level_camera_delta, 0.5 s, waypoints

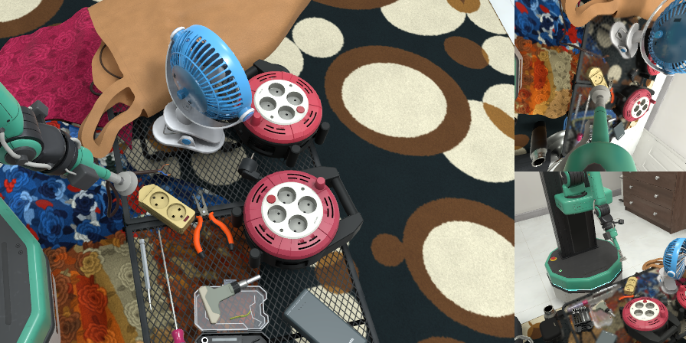R -93 990 527, 50 84 22, 68 -53 50, 40. Camera 1123, 12 86 50, 99 -14 0

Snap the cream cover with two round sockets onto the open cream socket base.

done
